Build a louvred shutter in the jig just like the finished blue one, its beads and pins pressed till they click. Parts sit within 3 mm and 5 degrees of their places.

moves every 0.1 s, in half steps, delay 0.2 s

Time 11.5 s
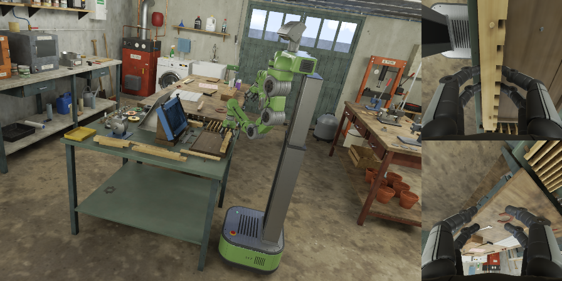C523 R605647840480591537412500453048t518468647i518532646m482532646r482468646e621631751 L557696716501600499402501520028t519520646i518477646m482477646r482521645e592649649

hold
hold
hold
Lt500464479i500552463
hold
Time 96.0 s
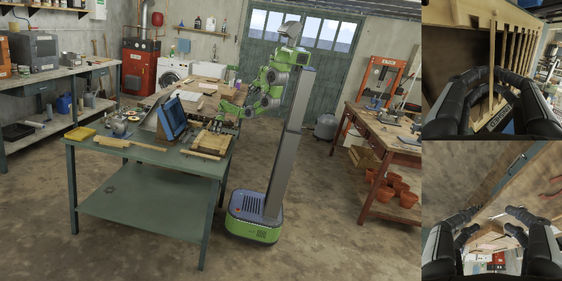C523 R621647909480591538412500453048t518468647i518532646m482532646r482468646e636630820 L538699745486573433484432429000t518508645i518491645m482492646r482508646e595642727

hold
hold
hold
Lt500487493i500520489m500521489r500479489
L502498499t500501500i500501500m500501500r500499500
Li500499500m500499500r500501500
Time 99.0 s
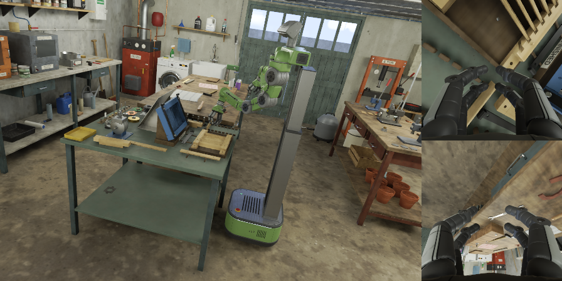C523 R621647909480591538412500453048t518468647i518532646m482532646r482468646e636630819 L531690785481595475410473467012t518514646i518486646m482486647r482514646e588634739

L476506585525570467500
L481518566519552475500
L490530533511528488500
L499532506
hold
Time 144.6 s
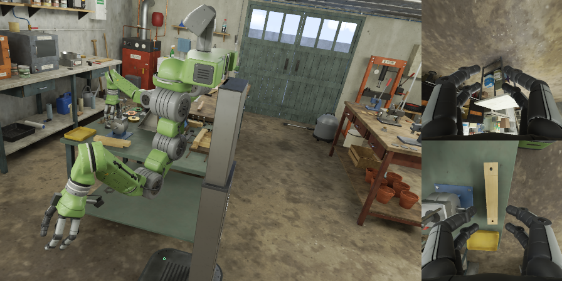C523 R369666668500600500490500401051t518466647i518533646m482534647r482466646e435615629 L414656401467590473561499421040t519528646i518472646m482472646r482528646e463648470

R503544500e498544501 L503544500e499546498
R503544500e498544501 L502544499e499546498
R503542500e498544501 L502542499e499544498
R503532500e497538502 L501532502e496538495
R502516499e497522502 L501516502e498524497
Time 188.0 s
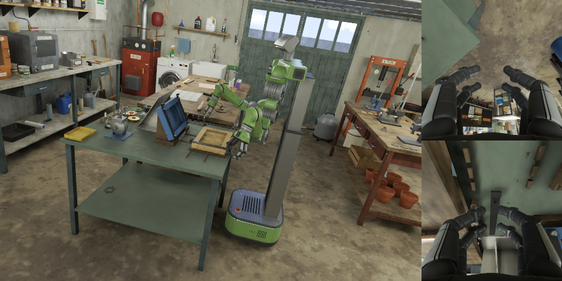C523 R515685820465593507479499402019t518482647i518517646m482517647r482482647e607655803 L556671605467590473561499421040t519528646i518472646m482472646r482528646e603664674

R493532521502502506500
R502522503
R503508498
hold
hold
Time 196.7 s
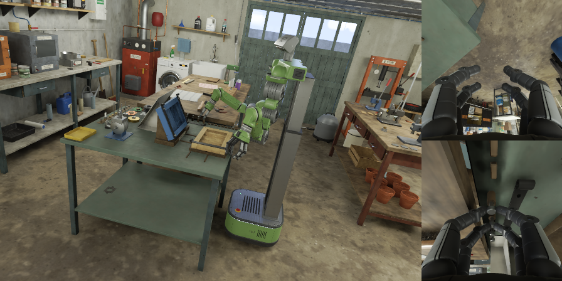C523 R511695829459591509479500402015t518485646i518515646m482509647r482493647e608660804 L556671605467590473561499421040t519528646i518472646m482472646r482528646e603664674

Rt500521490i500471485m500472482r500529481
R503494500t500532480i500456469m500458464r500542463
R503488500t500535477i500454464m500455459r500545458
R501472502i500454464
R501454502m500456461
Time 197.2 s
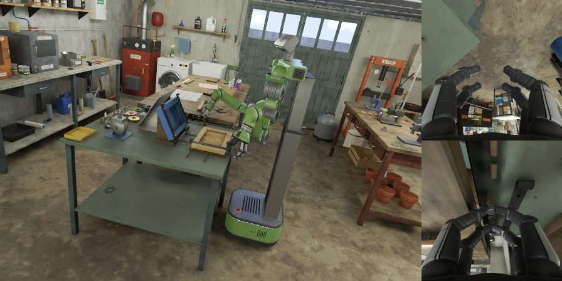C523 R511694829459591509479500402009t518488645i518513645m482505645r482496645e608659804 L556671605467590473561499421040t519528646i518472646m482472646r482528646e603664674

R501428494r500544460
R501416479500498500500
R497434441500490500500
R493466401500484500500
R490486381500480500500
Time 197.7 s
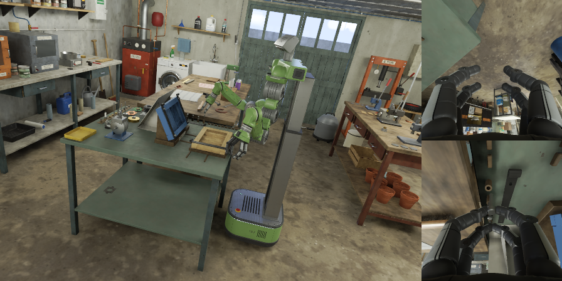C523 R510679824458590508481500402008t518488645i518513645m482505645r482496645e605654804 L556670605467590473562499421040t519528646i518472646m482472646r482528646e603664674

R489492376500480500500
R489494376499480498500
R491496377497480500500
R490494378498480501500
R491494379498480501500
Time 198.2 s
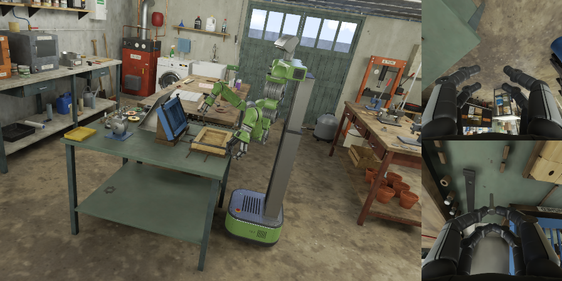C523 R507676791458591501499501400008t518488645i518513645m482505645r482496645e603654795 L555671605467590473562499421040t519528646i518472646m482472646r482528646e603664674

R490492378498480501500
R491494377497480500500e478482459
R491492377497478500500e475478456
R490492378498478501500e473480453
R491494379498480501500e470480450
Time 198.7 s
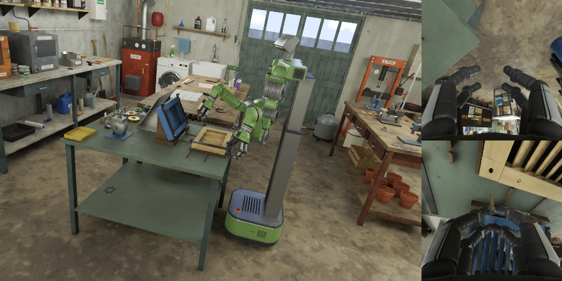C523 R504675759458591494516500401008t518488645i518513645m482505645r482496645e597650784 L556670605467590473562499421040t519528646i518472646m482472646r482528646e603663674

R490492378498480501500e470474450
R490492378498478501500
R490492378498478501500
R490492381498480501500
R490492378498480501500
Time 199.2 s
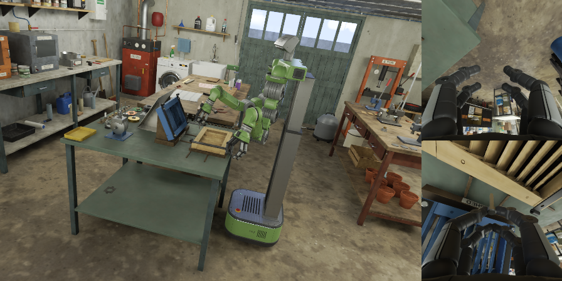C523 R502674726460591486534501406008t518488645i518513645m482505645r482496645e590643770 L555671605467590473562499421040t519528646i518472646m482472646r482528646e603663674

R490492378498480501500
R490494381497480500500
R492502394497482500500
R493512411498486501500
R496526450497492502500
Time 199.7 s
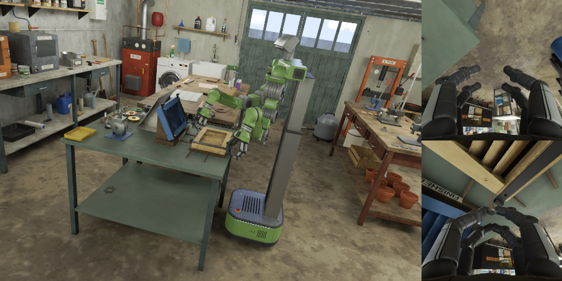C523 R499673694464591480550501413008t518488645i518513645m482505645r482496645e582630754 L555671605467590473562499421040t519528646i518472646m482472646r482528646e604663674

R499530483
R501524504
R501506507498500501500
hold
hold
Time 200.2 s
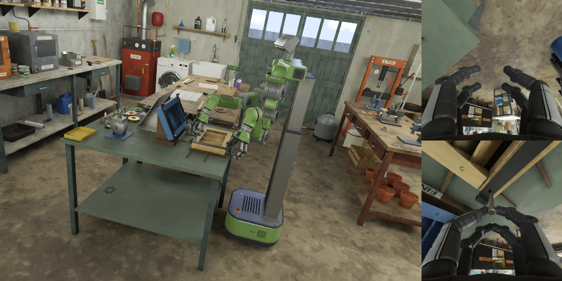C523 R498679688464591478553500415008t518488645i518513645m482505645r482496645e581628750 L556670605467590473561499421040t519528646i518472646m482472646r482528646e604663674

hold
R504506505
R503512508
R503514508500498500500
R501508504
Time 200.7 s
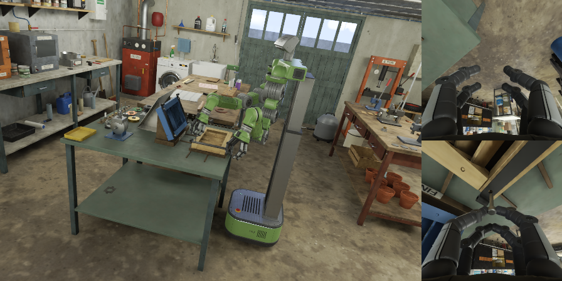C523 R498680688464591478553500415008t518488645i518513645m482505645r482496645e581629751 L556671605467590473562499421040t519528646i518472646m482472646r482528646e604663674

R501504502500500500500
R502502499
R502506499
R503510500
R504508502
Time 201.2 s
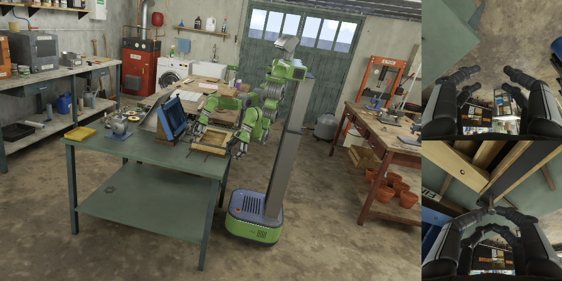C523 R498683688464591478553500415008t518489645i518513645m482505645r482496645e581630751 L556671605467590473561499421040t519528646i518472646m482472646r482528646e604663674

hold
hold
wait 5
R504508502
R504518502
R504524502
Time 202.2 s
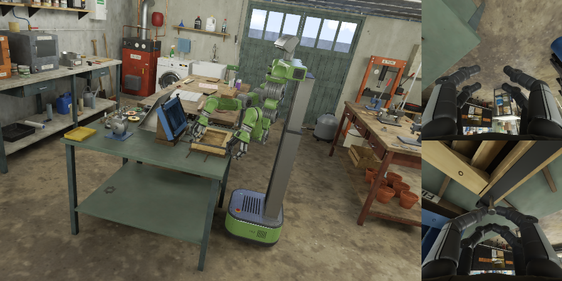C523 R498684688464591478553500415008t518488645i518513645m482505645r482496645e581630751 L555671605467590473561499421040t519528646i518472646m482472646r482528646e604663674

R502524503
R502526503
R504524502
R505522503
Rt500532479i500453463
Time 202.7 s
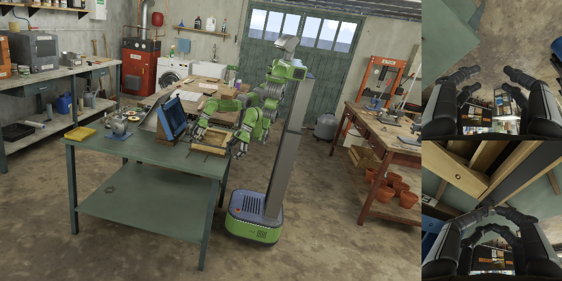C523 R498688688464590477553500415008t518489645i518513645m482505645r482496645e580631751 L556670605467590473561499421040t519528646i518472646m482472646r482528646e603663674

hold
R505514503
Rt501525485i500462475m500463473r500537472
Rt500509496i500485494m500486493r500514493
R505510503t500499500i500500501m500500501r500500501
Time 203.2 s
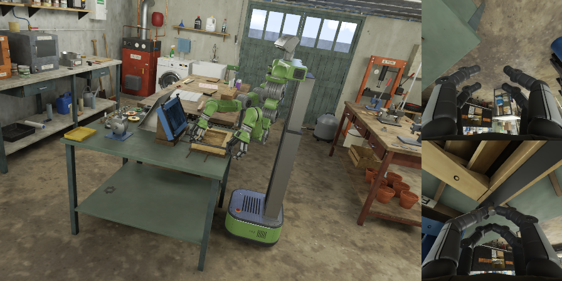C523 R498689688464591477553500415008t518489645i518513645m482505645r482496645e580631751 L556671605467590473561499421040t519528646i518472646m482472646r482528646e603663674

R505508503t500499500i500501500m500501500r500499500
R505506503t500499500i500501500m500501499r500499499
R501494502t500499500i500502500m500501499r500499499
R504490502t500497500i500504500m500502499r500498499
R504476502
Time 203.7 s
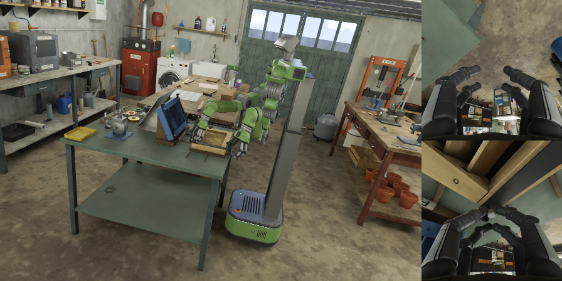C523 R498690688465591478553500415012t518486645i518514645m482508646r482494646e581631751 L555671605467590473561499421040t519528646i518472646m482472646r482528646e603663674

R504468499t500499500i500501500m500501500
R510470490t500499501m500506501r500494501
R517482479i500500501m500507501r500491501
R517496479m500507501r500491501
R510510487
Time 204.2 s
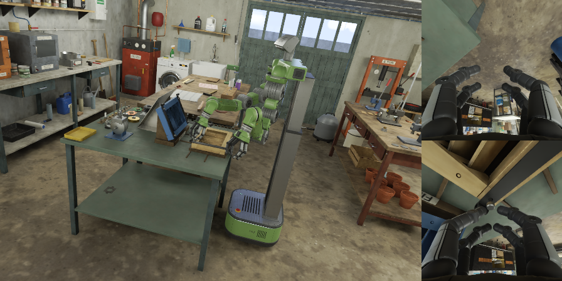C523 R499685687464591478553500415018t518483646i518517646m482512646r482489646e581630750 L556670605467590473562499421040t519528646i518472646m482472646r482528646e604663674

R508520497
R506530501
R505538503t501500501
R504538502
R506530501t502499502
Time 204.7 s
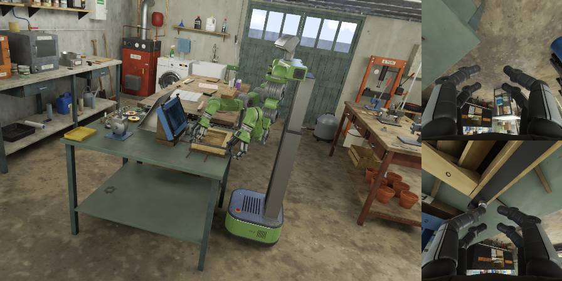C523 R501686684463590478553501415019t517483645i518518646m482517646r482482646e582629748 L556670606467590473561499421040t519528646i518472646m482472646r482528646e603663674

R506518501
R507508502
R507496502
R505494503
hold
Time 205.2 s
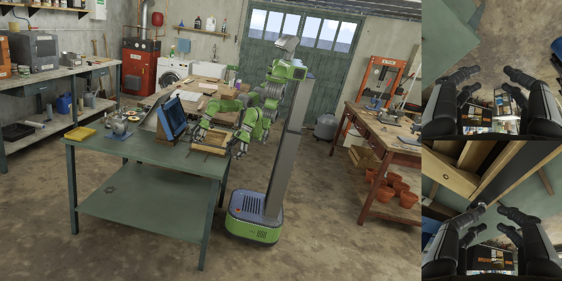C523 R501688684464591478553501415020t518482647i518517646m482517646r482482646e581629748 L556670605467590473561499421040t519528646i518472646m482472646r482528646e603663674

R502496503t500501500
Rt499500499
Rm500501500
R502496503
R501478502i500501500
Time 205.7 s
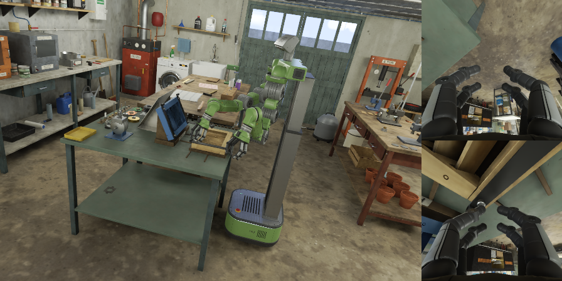C523 R501687684464591478553500415020t519482647i518517646m482517646r482482646e582630749 L556670605467590473562499421040t519528646i518472646m482472646r482528646e604663674

R503458508
R503450539500506500500
R504460576500512500500
R501478604500516500500
R500494620500516500500
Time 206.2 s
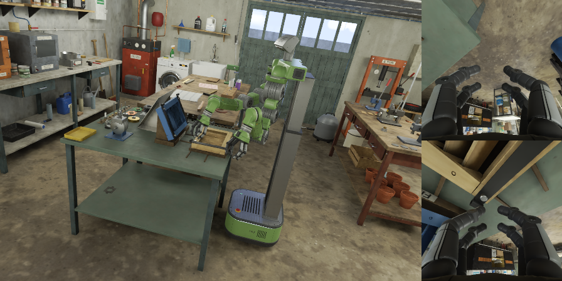C523 R501680689464591479551500414021t518482646i518518646m482518646r482482646e583633753 L555671605467590473561499421040t519528646i518472646m482472646r482528646e604663674

R501504624502518499500
R501506624502520499500
R500506622503520500500
R501508624503518500500e522524557 Le499502498
R501506627502518499500
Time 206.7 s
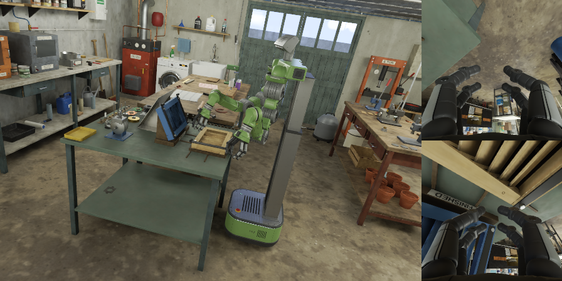C523 R500678719461591484537500407021t518482646i518518646m482518646r482482646e589645769 L555671605467590473561499421040t519528646i518472646m482472646r482528646e603663674

R501506627500520500500
R500506625500520500500
R501508624502520499500
R500506625502520499500
R500506625503520500500
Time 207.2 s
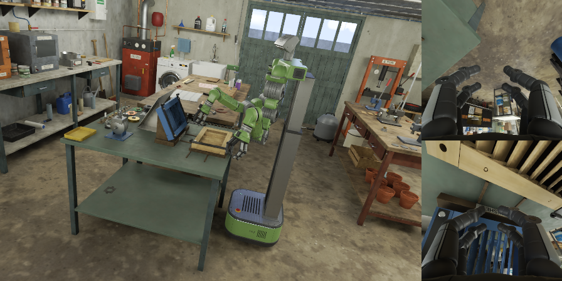C523 R500680751458590490521499402021t518482646i518518646m482518646r482482646e595651783 L556671605467590473561499421040t519528646i518472646m482472646r482528646e603664674

R500504625501520502500
R501506624500520500500
R501506624500518500500
R501504624503518500500
R501504624503520500500
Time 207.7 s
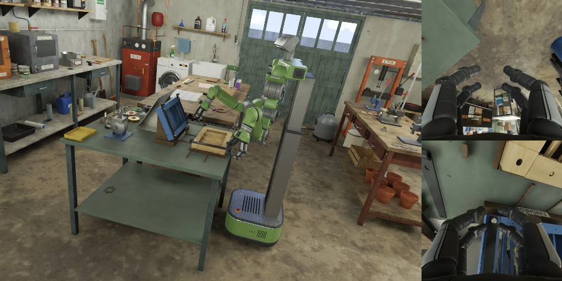C523 R499682783458590497504499400021t518482646i518518646m482518646r482482646e597653793 L556671605467590473561499421040t519528646i518472646m482472646r482528646e603664674

R502506621502520499500
R500506622500520500500
R502506621500518500500
R501512614501516502500
R501522598501514502500
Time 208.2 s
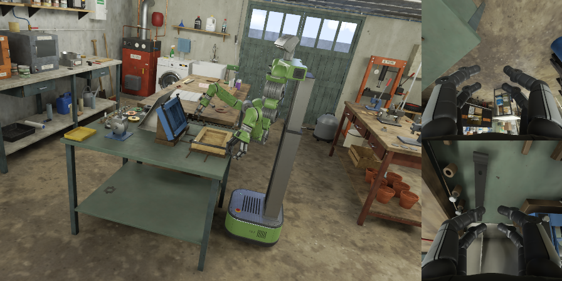C523 R498683815458591505487500401021t518482646i518518646m482518646r482482646e596653803 L556671605467590473561499421040t519528646i518472646m482472646r482528646e603664674

R503532562501510502500
R503534523
R502524503
hold
hold
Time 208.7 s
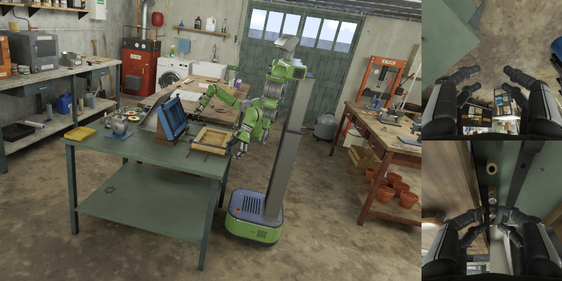C523 R498690832458590508479500402021t518482646i518518646m482518646r482482646e596655808 L556670605467590473561499421040t519528646i518472646m482472646r482528646e603664674

hold
hold
R502508499500502497500
R502516496
R502518496
R503516498
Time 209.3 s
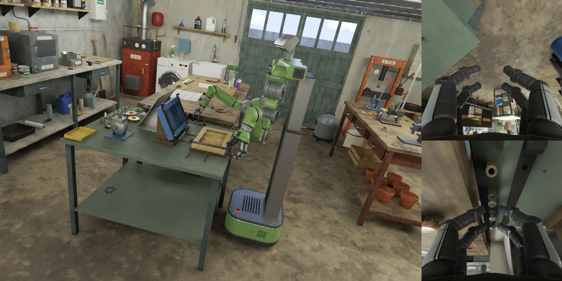C523 R498692832458590509479500402021t518482646i518518646m482518646r482482646e596655807 L556670605467590473561499421040t519528646i518472646m482472646r482528646e603664674

R503508500
hold
hold
R501500502t500504500i500496500m500496500r500505500
R501502502
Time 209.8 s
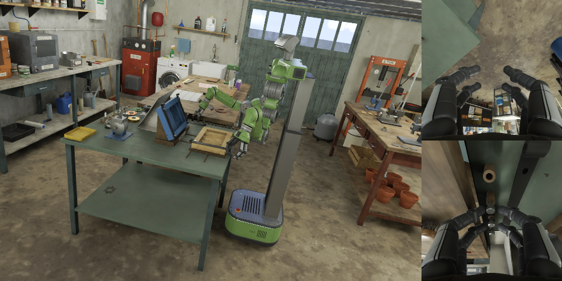C523 R498695832459591509478500402021t518482646i518518646m482518646r482482646e597656807 L556671605467590473561499421040t519528646i518472646m482472646r482528646e603664674

Rt500504500i500496500m500496500
Rt500504500i500495500m500496500r500505500
Rt500499500i500500501m500496500r500505500
Rt500499500m500496500r500505500
Ri500500499m500496500r500505500
